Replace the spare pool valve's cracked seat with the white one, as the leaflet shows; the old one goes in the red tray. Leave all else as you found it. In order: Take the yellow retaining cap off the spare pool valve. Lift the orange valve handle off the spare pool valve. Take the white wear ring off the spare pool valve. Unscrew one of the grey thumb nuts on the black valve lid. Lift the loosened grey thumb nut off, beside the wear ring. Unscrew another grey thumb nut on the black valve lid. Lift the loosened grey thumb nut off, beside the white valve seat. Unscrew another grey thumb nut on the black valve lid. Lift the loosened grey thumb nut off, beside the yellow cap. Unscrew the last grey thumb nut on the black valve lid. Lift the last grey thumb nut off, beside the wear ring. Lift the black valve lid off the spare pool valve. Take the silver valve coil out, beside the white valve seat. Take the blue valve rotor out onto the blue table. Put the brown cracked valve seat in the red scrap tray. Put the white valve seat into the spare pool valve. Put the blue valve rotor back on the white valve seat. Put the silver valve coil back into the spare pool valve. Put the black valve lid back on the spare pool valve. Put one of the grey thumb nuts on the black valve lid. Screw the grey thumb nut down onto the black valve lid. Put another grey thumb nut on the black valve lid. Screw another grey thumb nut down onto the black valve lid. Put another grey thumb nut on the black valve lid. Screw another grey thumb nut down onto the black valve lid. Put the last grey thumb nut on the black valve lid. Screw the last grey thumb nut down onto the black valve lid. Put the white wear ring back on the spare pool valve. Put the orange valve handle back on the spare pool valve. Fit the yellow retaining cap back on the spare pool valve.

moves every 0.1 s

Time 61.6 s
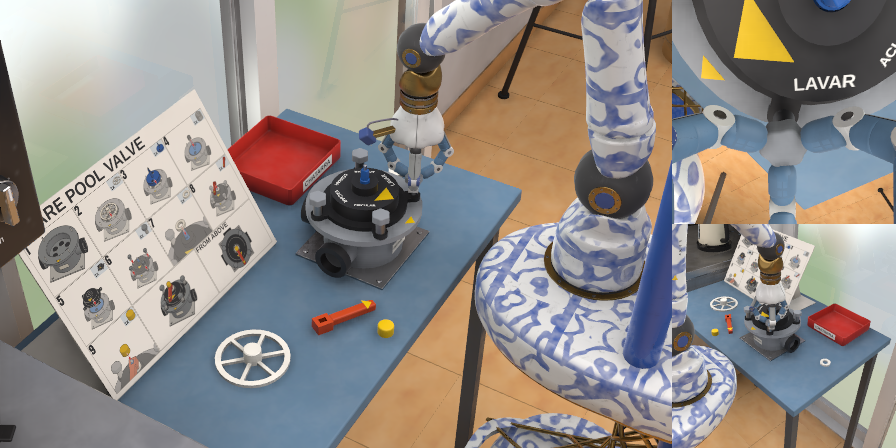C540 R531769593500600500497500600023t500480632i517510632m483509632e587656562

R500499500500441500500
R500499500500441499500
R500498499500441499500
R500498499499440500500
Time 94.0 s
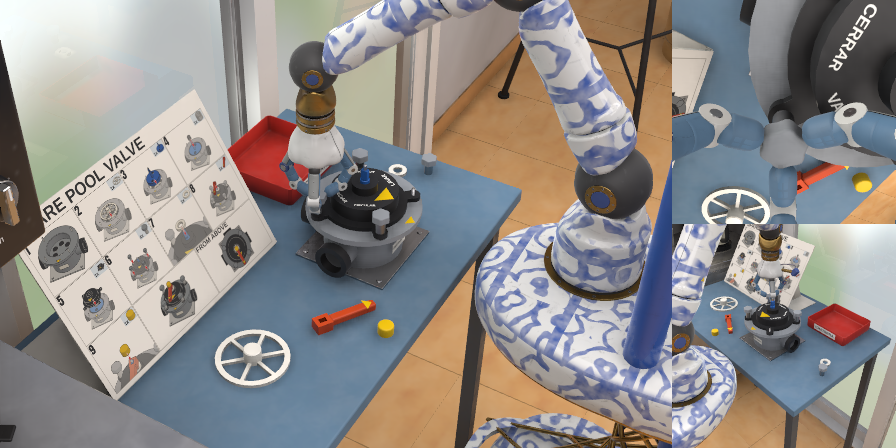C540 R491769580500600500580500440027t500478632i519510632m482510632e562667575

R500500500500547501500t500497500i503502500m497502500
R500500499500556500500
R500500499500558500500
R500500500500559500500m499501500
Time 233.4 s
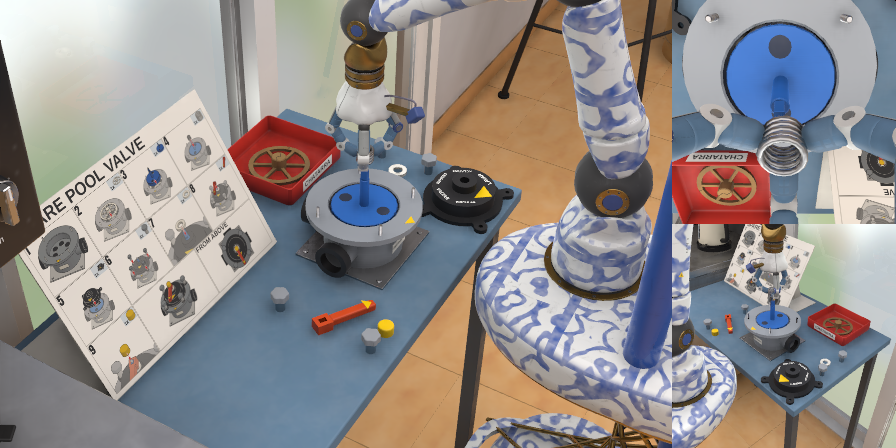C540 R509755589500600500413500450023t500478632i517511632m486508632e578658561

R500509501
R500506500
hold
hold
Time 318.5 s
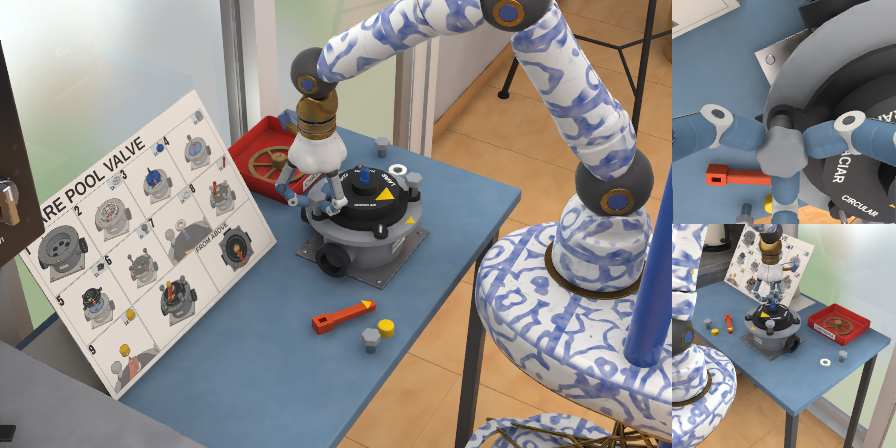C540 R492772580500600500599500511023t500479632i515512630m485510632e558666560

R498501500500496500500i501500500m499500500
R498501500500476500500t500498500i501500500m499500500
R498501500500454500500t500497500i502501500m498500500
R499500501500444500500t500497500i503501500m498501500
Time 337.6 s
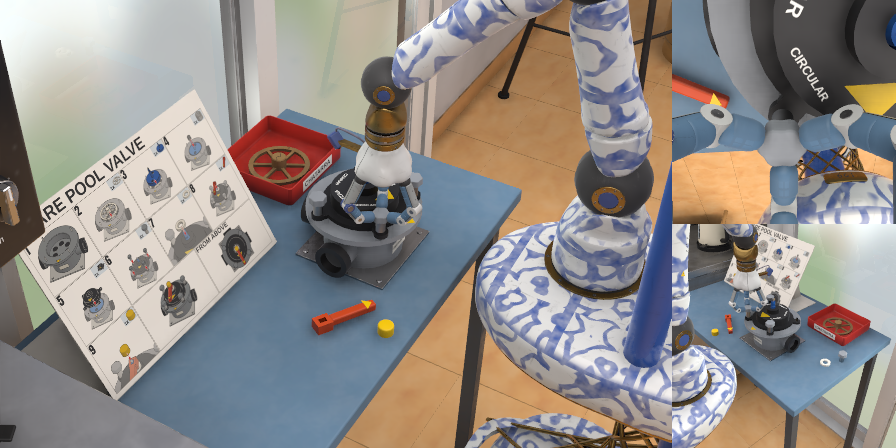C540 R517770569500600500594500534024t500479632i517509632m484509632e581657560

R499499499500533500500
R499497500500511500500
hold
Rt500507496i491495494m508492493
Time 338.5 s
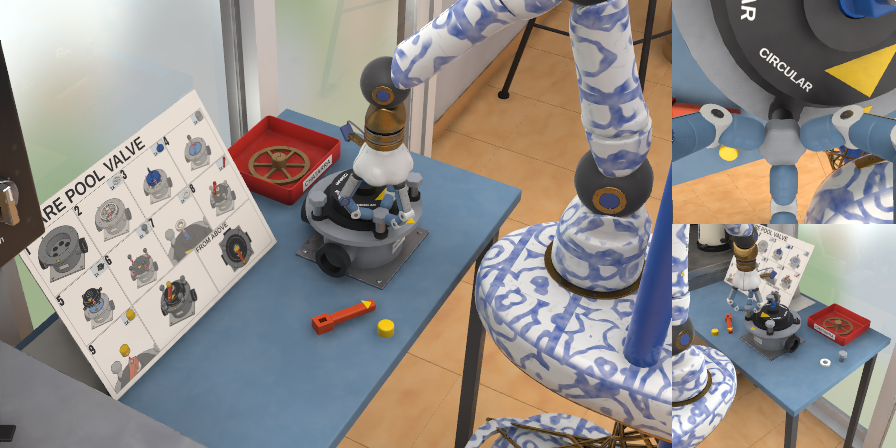C540 R517769569500600500599500515024t500478632i517510632m483510633e581657560

R499501499500498500500i501500500m499500500
R499501500500494500500t500498500i501501500m498501500
R499500500500475500500t500497500i502501500m498501500
R500500500500454500500t500497500i503501500m497501500
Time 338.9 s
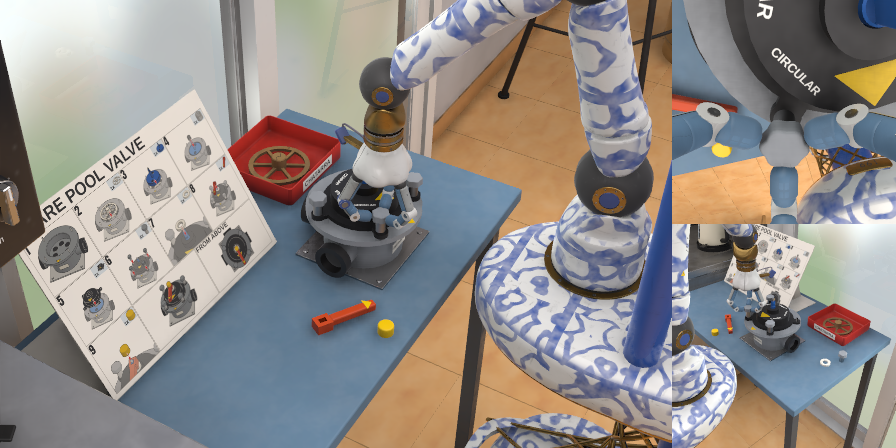C540 R517770569500600500595500531029t500476632i519511633m481511633e580657560

R500500500500444500500
R500500500500443500500i502501500m497501500
R500500500500443500500
R501500501500443500500m499501500
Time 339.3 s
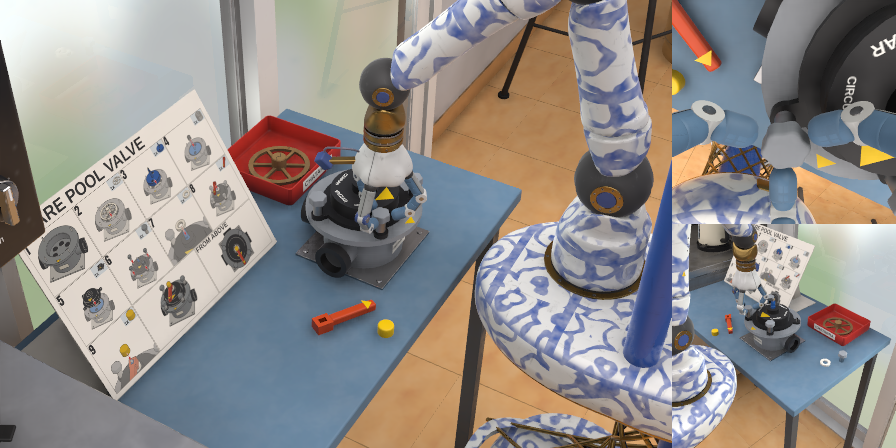C540 R517770569500600500539500592034t500474632i522512633m478512633e581657561

R500500500500443499500
R500500500500443499500e500501507
R500500500499443500500
R501499501499443500500
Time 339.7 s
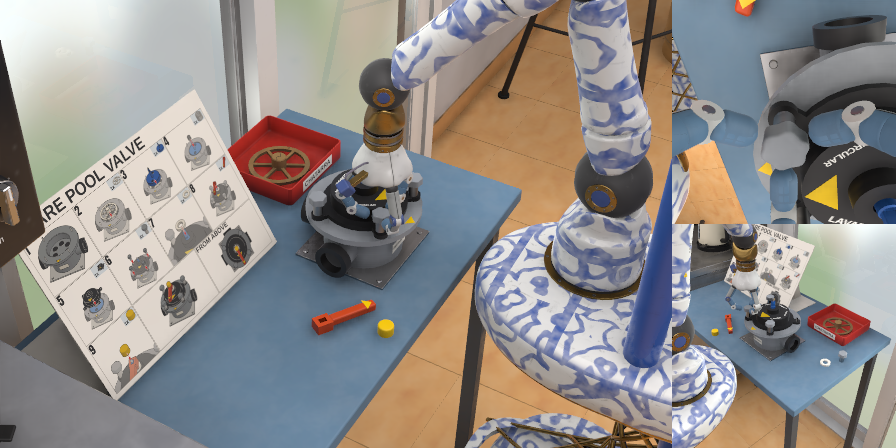C540 R517770569500600500455500589035t500474632i522512633m478512633e581657563

R500499500500443500500
R500500500500442500500
R500500500500443499500
R500500500500443499500
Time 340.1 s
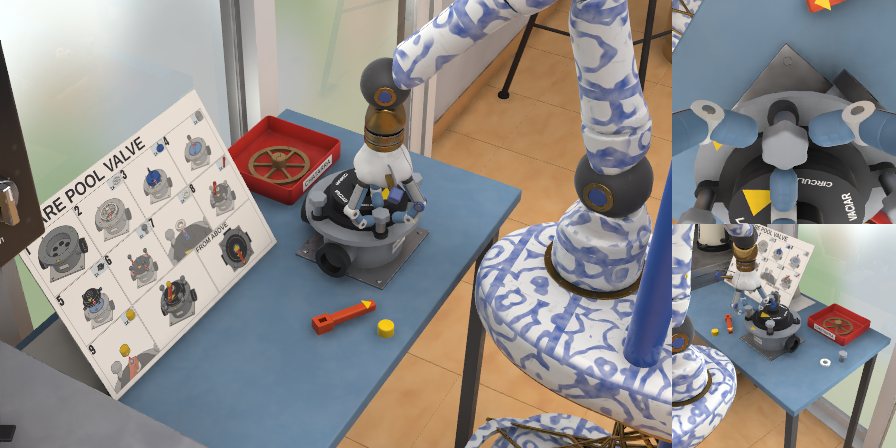C540 R517769569500600500403500524035t500474632i522512633m478512633e581657564

R500500500500443500500
R500500500499443500500
R500500500500443499500
R500500500500443500500
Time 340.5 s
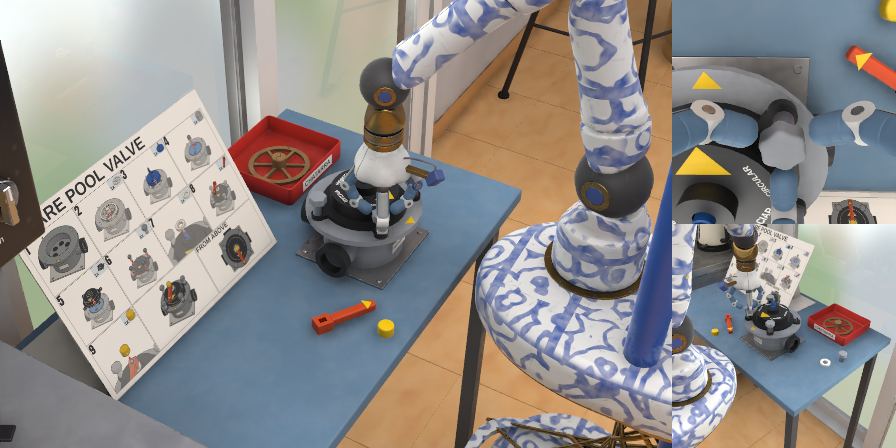C540 R517770569500600500419500441035t500474632i522512633m478512633e581657566

R500500500500444500500
R500500500500443500500e500501509
R500500500500443499500
R501500501500443499500
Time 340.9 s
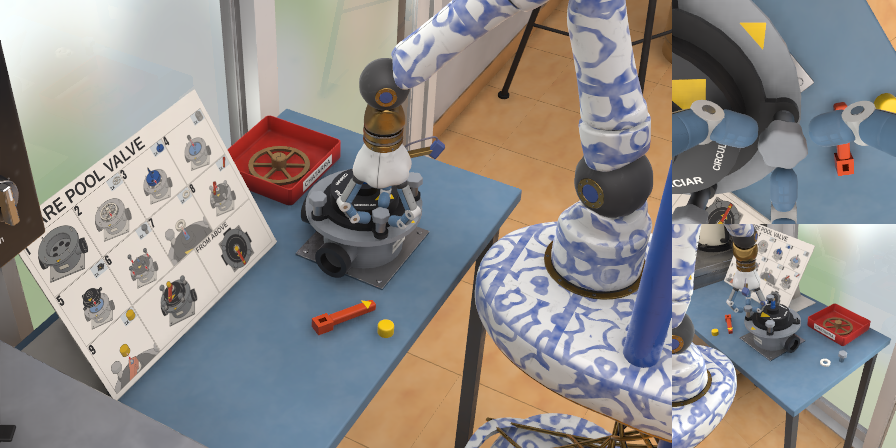C540 R517770569500600500492500400035t500474632i522512633m478512633e581657569

R500500500499443500500
R500500500499444500500
R500500501500443500500
R500500500500447500500t500503501i497499500m503499500
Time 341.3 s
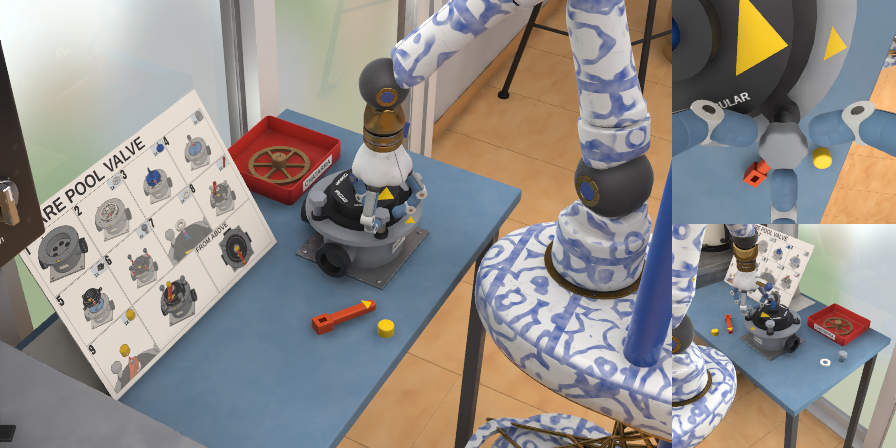C540 R517770569500600500571500429035t500474632i522512633m478512633e582658573

R500500500500467500500t500505501i495498500m505497500
R500499500500488500500t500505500
Rt500504500i495497500m505497500
R500500500500504500500t500499500i498499500m501500500
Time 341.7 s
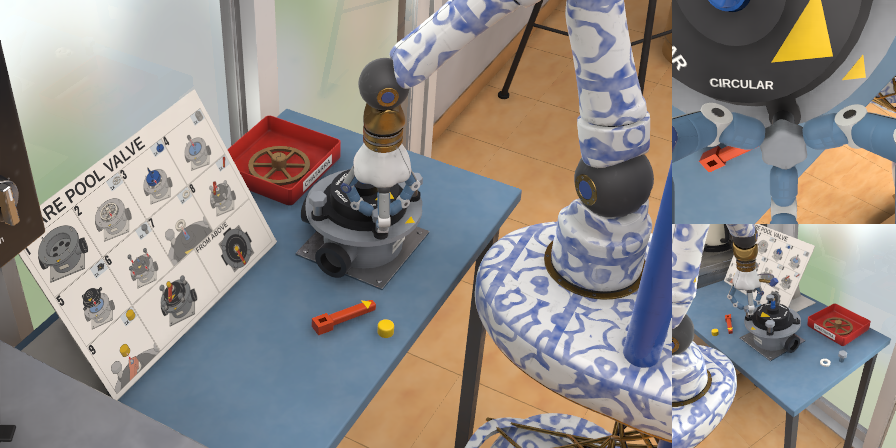C540 R517770569500600500589500454026t500479633i518511633m482510633e582658574

R500500500500524500500t500501498i496498497m504498497
R500500500500546501500t500505496i492496494m508495494
R500500500500556501500t500508495i489494492m511493492
R500500500500557500500m510493493
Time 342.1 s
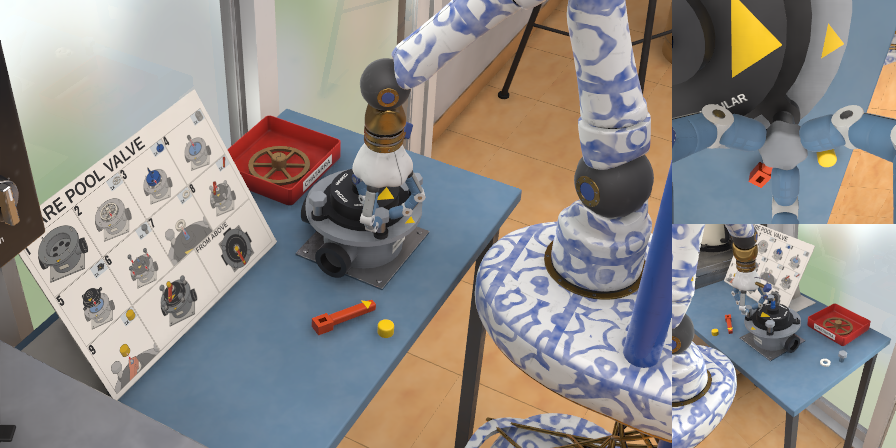C540 R517770569500600500550500413023t500479632i517509632m484510632e582658571

R500499500500558500500t500506497i490496495
R500499500500557500500m509493494
R500499500500557500500
R500499500500558500500i491496494
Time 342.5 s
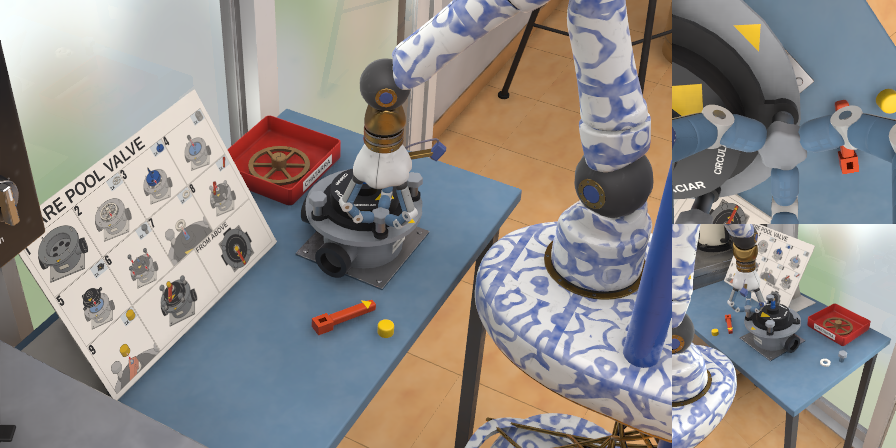C540 R517770569500600500466500406023t500480632i516509632m484510632e581657568

R500499500500558500500
R500499500500558500500
R501499500500558500500
R501499500500557500500
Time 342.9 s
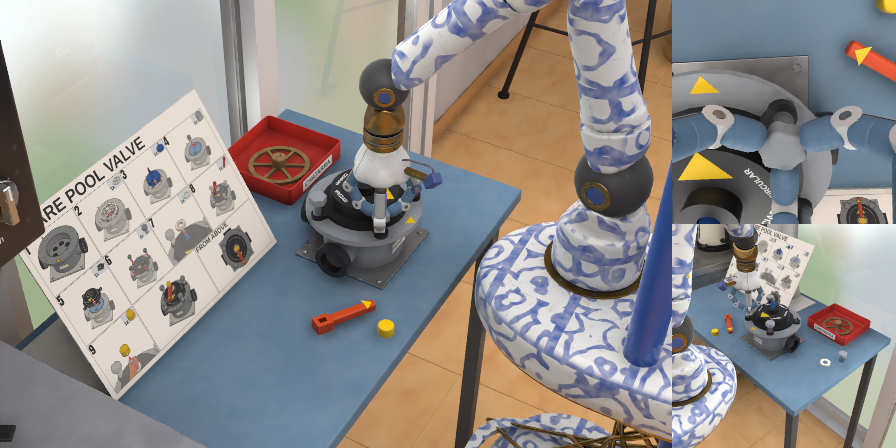C540 R517770569500600500406500465023t500480632i516509632m483510632e581657565

R501499500500558500500
R501499500500558500500m509492493
R501499500500557500500
R501499500500557500500
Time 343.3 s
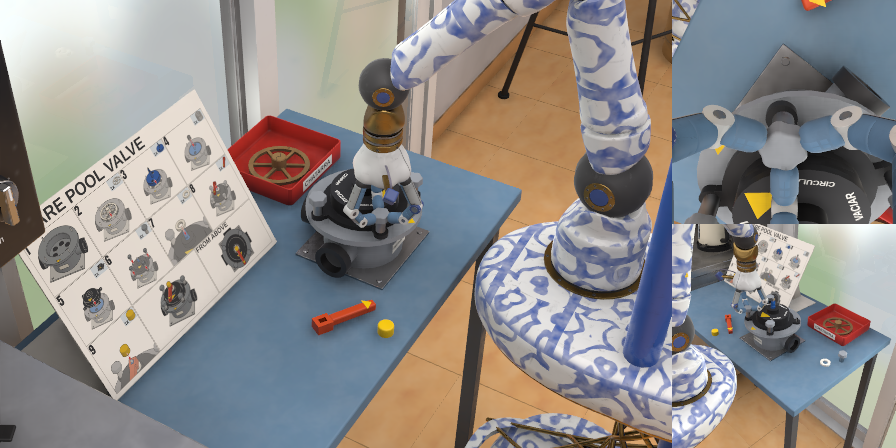C540 R517770569500600500413500549023t500480632i516509632m483510632e581657564

R501499499500558500500
R501499499500559500500
R501499499501558500500
R501499499501557500500
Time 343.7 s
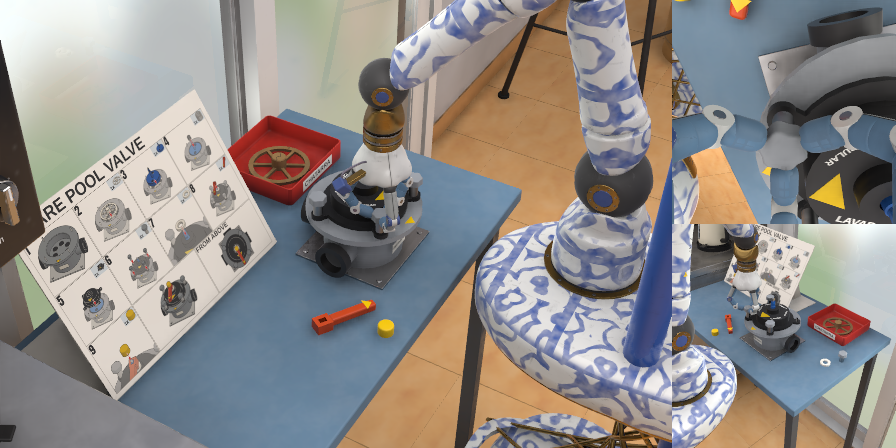C540 R517770569500600500482500598023t500480632i516509632m483510632e580657562

R501499499500557500500
R500499499500558500500
R500499499501557500500
R500499499501558500500
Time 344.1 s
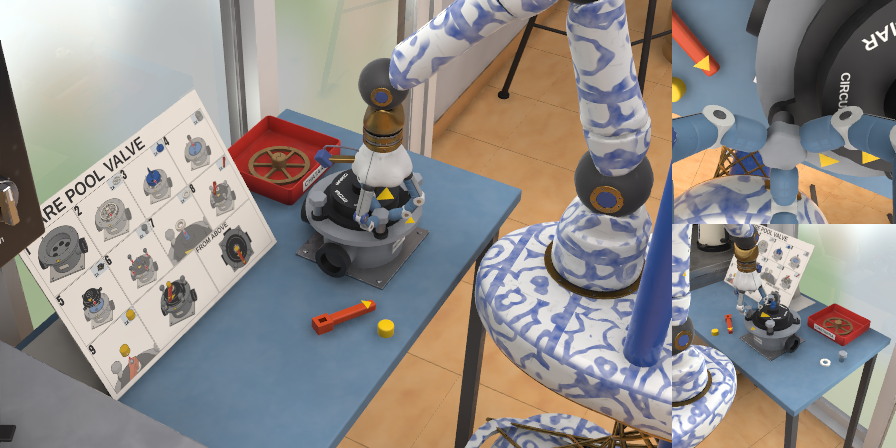C540 R517770569501600500563500577023t500480632i516509632m483510632e580657561

R500499499501558501500
R500499499500553501500
R500499499500533500500
hold
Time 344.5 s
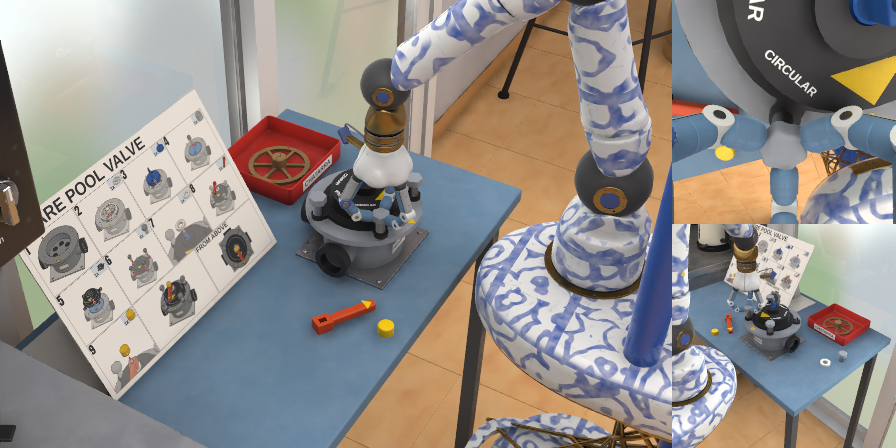C540 R517770569500600500599500516023t500480632i517509632m484510632e580657560

hold
hold
Rt500503499i495498498m505495497
R500498499500499500500t500501500i499500500m501500500
R500498499500498500500t500499500i501500500m499500500
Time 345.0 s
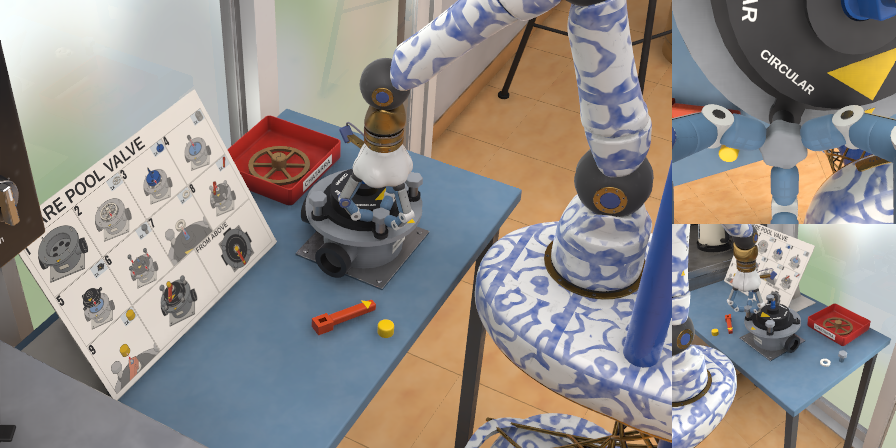C540 R517770569500600500599500515025t500479633i518510633m483511633e580657560

R500499499500494500500t500498499i501501499m499501499
R500500500500474500500t500498499i501501499m498501499
R500500500500453500500t500497500i502501499m497501500
R500500500500443500500t500497500m497501500
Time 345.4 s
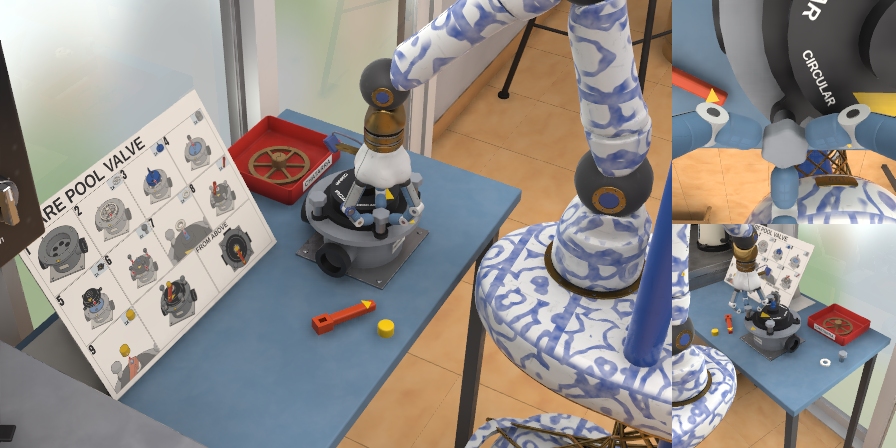C540 R517770569500600500580500560030t500476632i520512632m480511632e580657560

R500500500500442500500t500498500i502501499
R500500500500442500500i502501500m498501500
R500500500500441500500e501501506
R500500501500442500500t500500501
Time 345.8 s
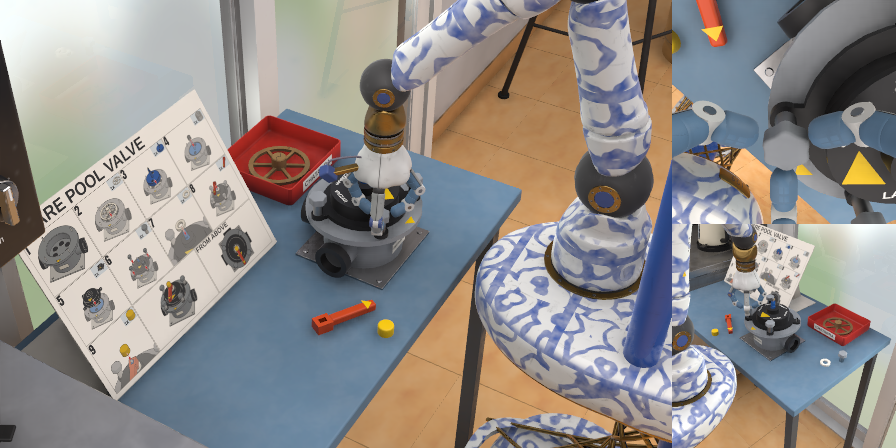C540 R517770569500600500505500600034t500475632i522512632m478512632e581657562

R500499501500441499500i500500501
R500499500500442499500
R500500500499441500500
R500500500499442500500
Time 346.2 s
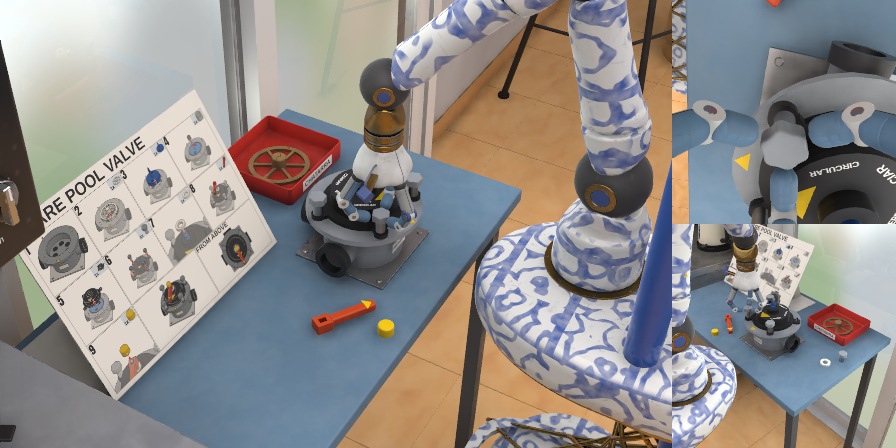C540 R517770569500600500425500567034t500475633i522512633m478513632e581657563

R500500500500441500500
R500500500500441500500
R500500500500442499500
R500500500500441499500
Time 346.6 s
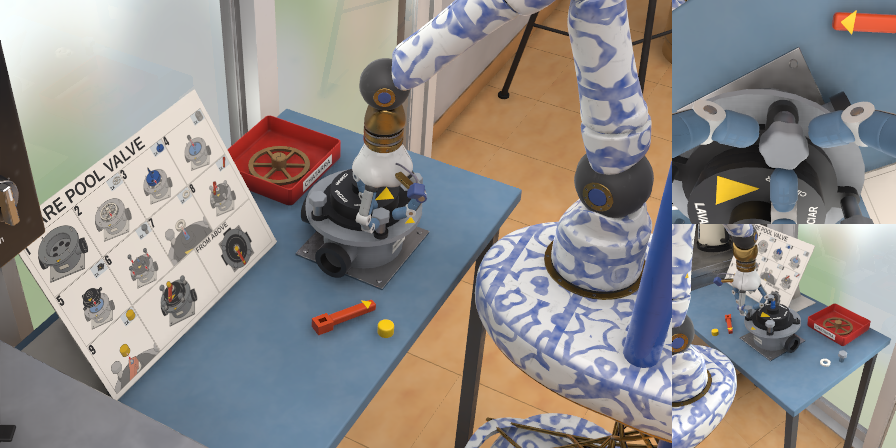C540 R517770569500600500401500485034t500475633i522512633m478513632e581657565

R500500500500441500500
R500500500500442500500
R500500500500442500500e501501508
R500500500499441499500
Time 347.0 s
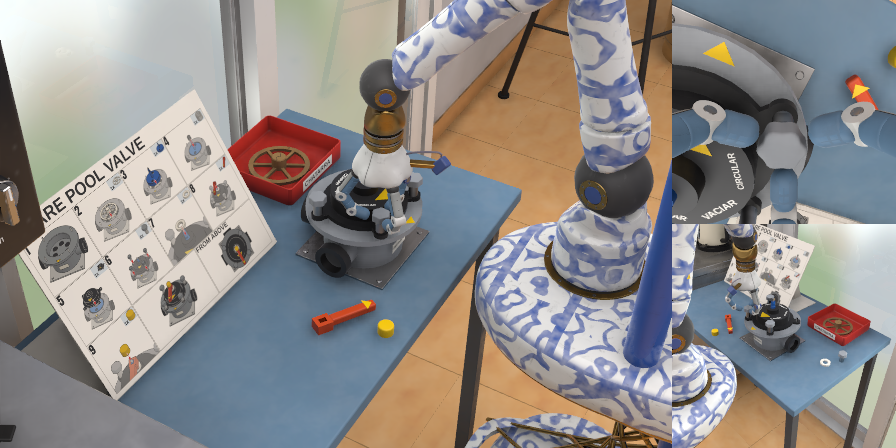C540 R517770569500600500450500414034t500475633i522512633m478513632e581657567

R501499501500442499500
R500500500500442500500
R500500500500442500500
R500500500499441500500
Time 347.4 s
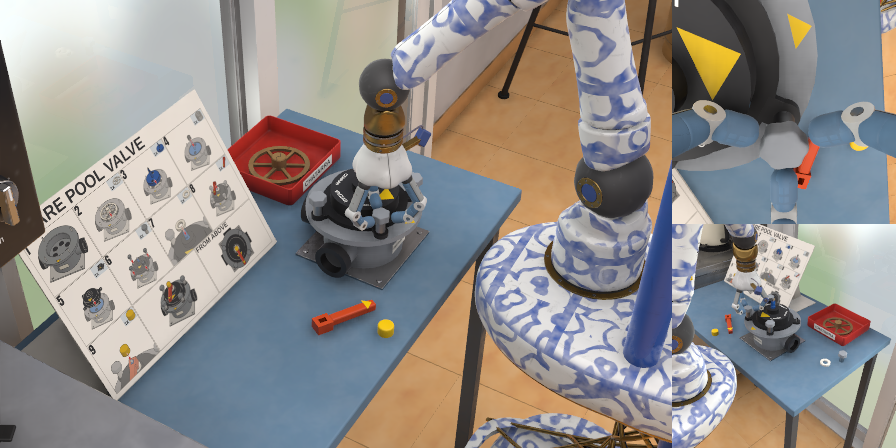C540 R517770569500600500535500406034t500475633i522512633m478513632e581658570

R500500500499446500500t500503500i497499500m502499500
R500500500500466500500t500505500i496498500m504498500
R501500500500487500500t500505500i496498500m504498500
Rt500504500i496497500m504498500
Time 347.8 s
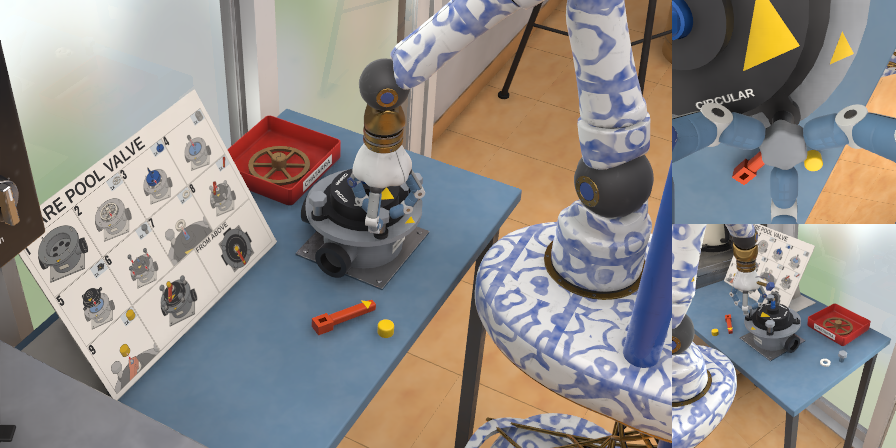C540 R517770569500600500571500429026t500479633i518511633m482511632e582658572

R500500500500504500500t500498500i496497500m504498500
R500500500500525500500t500499499i499499499m501499499
R500500500501547500500t500503497i495498496m504497497
R500500500501557500500t500507496i491496494m508495494
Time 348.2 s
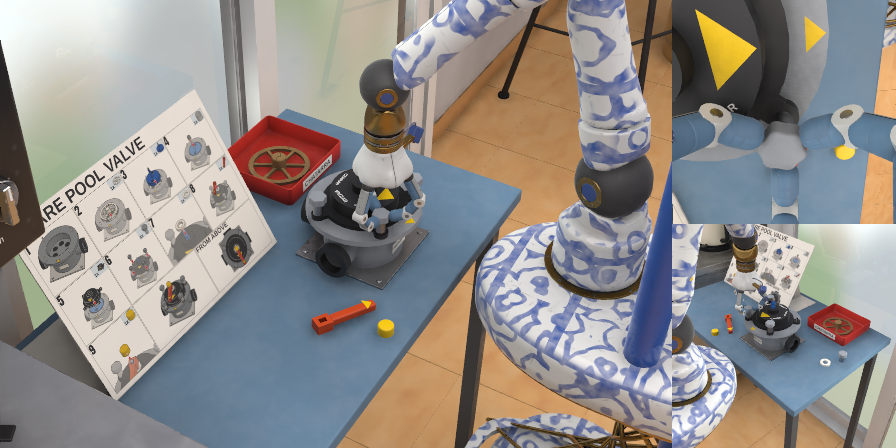C540 R517770569500600500531500405024t500479632i517509632m483511632e581658570

R500500500500559500500t500508496i489495493m510493493
R500499500500560500500
R500499500500559500500
R500499500500558500500
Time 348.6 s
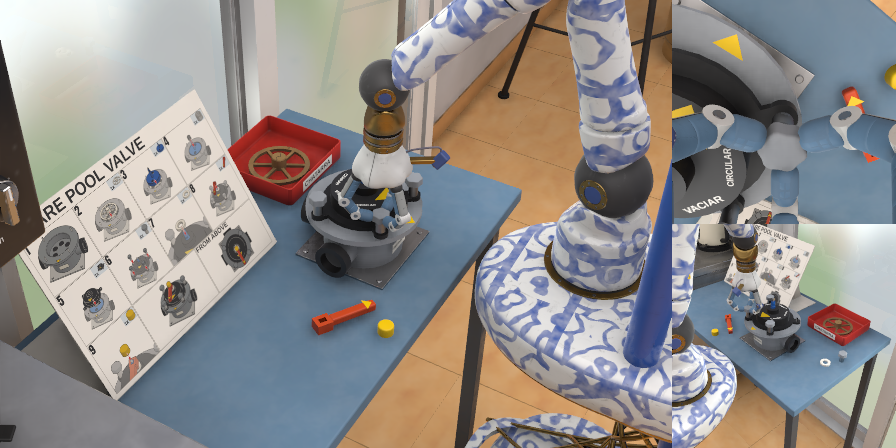C540 R517770569500600500445500417023t500480632i516509632m483510632e581657567

R500499500501559500500m510494494
R500499500501559500500
R500499500500559501500
R501499501500559501500
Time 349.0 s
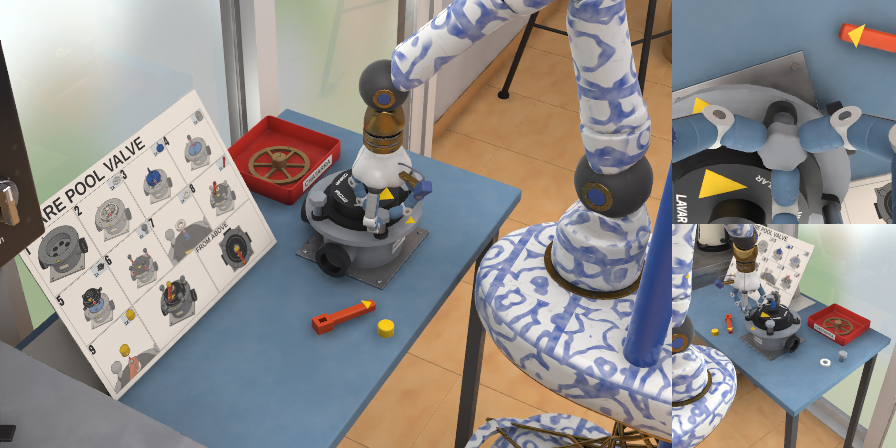C540 R517770569500600500400500490023t500480632i516509632m483511632e581657565

R501499500500559500500
R501499500500559500500
R501499500500559500500
R501499500500559500500
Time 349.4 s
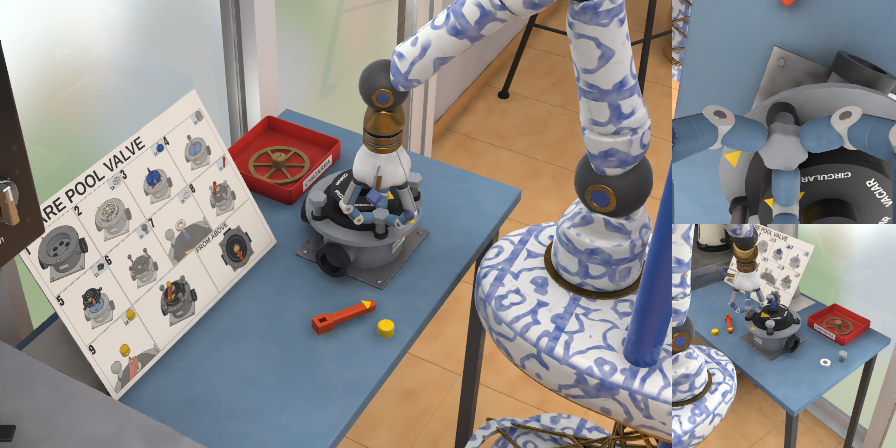C540 R517770569500600500430500571023t500480632i516509632m484511632e580657563

R501499500500559500500
R501499500500559500500
R501499499501559500500
R501499499501559500500
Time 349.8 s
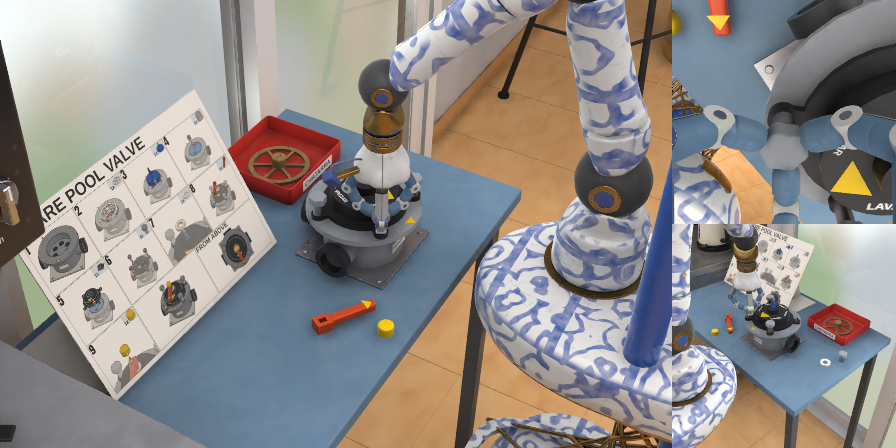C540 R517770569500600500511500599023t500480632i517509632m484511632e580657562

R501499499500558501500
R501499499500559501500
R500499499500559500500
R500499499500559500500
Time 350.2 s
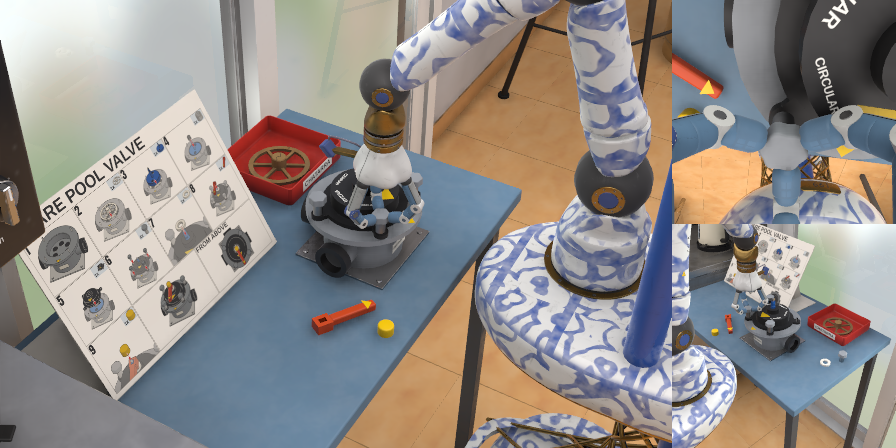C540 R517770569500600500584500554023t500480632i517509632m484511632e580657561

R500499499501555500500
R500499499500535500500
hold
hold
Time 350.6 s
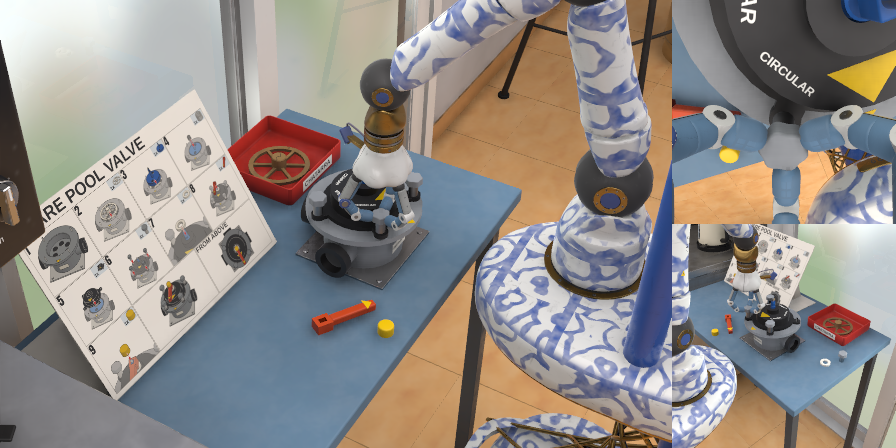C540 R517770569500600500599500514023t500480632i517509632m484511632e580657560

hold
Rt500503498i494497497m505496497
R500499499501498500500t500499500i499500500m501500500
Ri501500500m499500500
R500499499500494500500t500499500i501501500m499501500
R500499499500474499500t500498499i501501499m498501499
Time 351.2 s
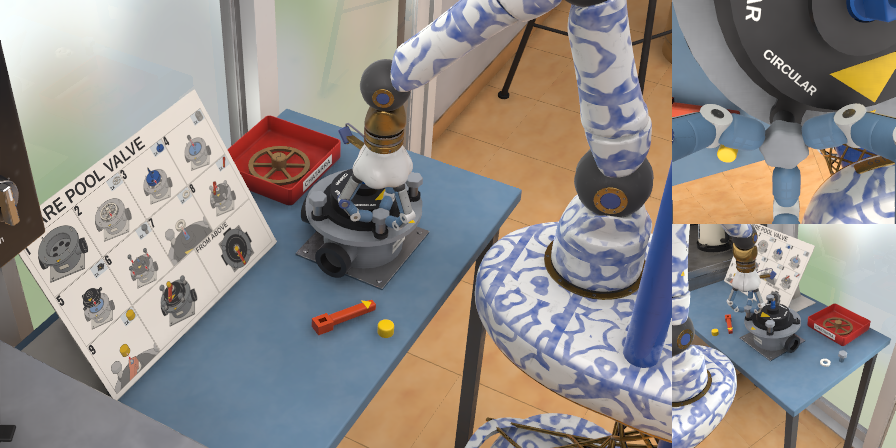C540 R517770569500600500598500519026t500479632i519510633m483512633e580657560

R500499500500453499500t500497500i502501499m497501500
R500500500499444500500t500497500i503501499m497502500
R500500500499442500500m498501500
R500500500500442500500
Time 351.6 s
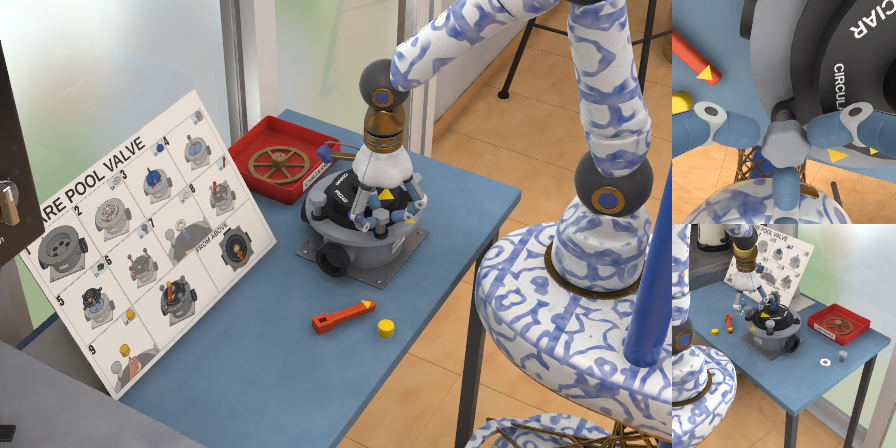C540 R517770569500600500557500582033t500475632i521512632m480513632e580657561

R500500501500441500500m499500500
R500500500500442500500t500500501e501500507
R500500500500441500500i500501501m499499501
R500500501499441500500
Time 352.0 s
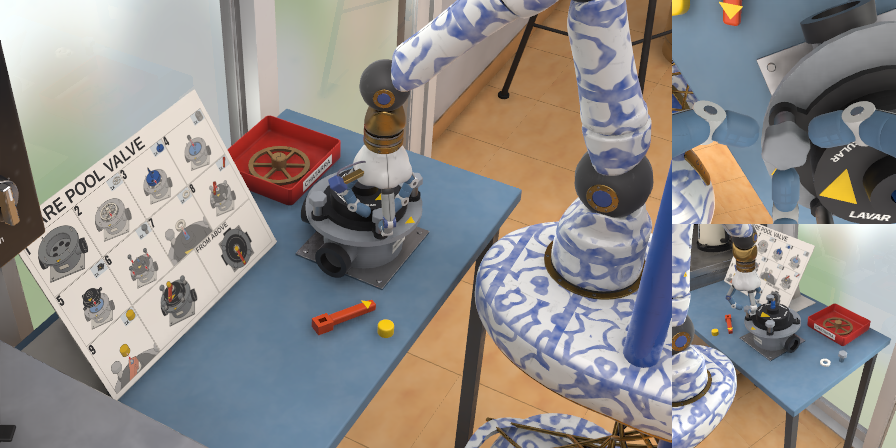C540 R517770569500600500472500596034t500475632i522512632m479513632e581657563

R500500500499441499500m499500500
R500500500500441500500
R500500500500442500500
R501499500500441500500
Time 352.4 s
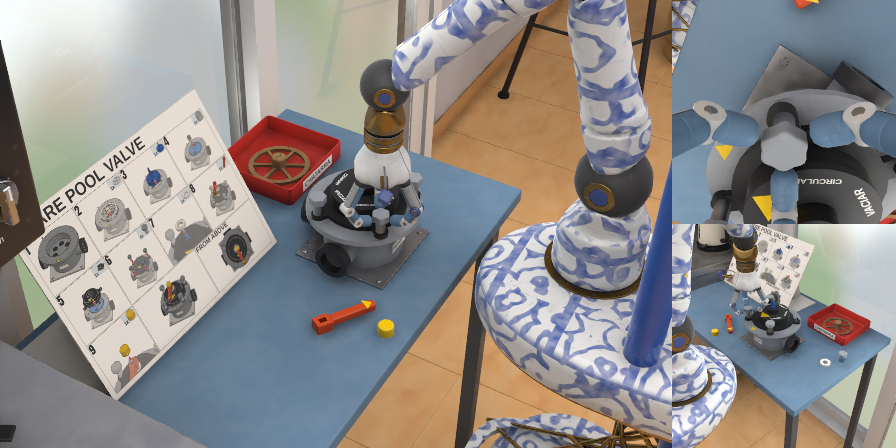C540 R517770569500600500408500539035t500475633i522513633m478513632e581657564

R500500500500442500500
R500500500500442499500
R500500500500441499500
R500500500499441500500
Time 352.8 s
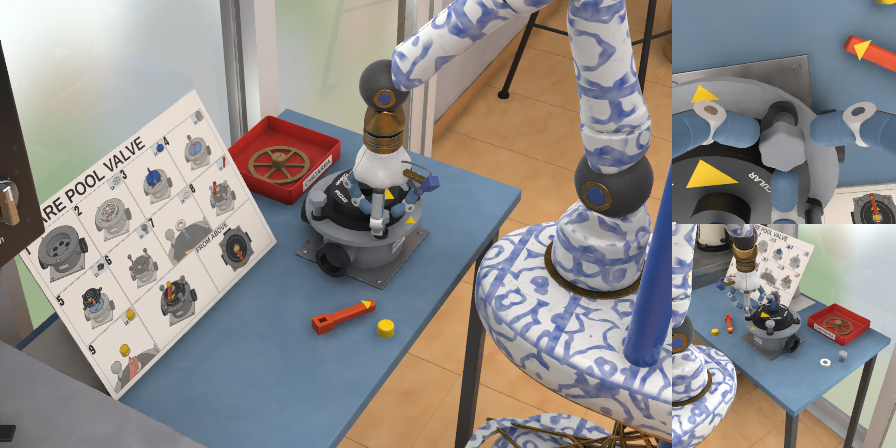C540 R517770569500600500411500454035t500475633i522513633m478513632e581657566

R500500500499441500500
R500500500500442500500
R500500500500441500500
R501499500500442500500
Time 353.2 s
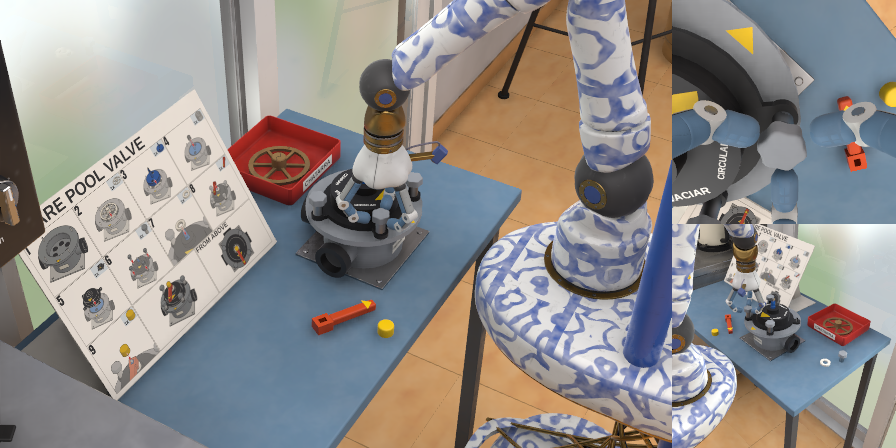C540 R517770569500600500480500402035t500475633i522513633m478513632e581657568

R500499501500442500500e502501509
R500500500500441500500
R500500500500445500500t500503500i497498500m502498500
R500500500500465500500t500505500i495497500m504497500
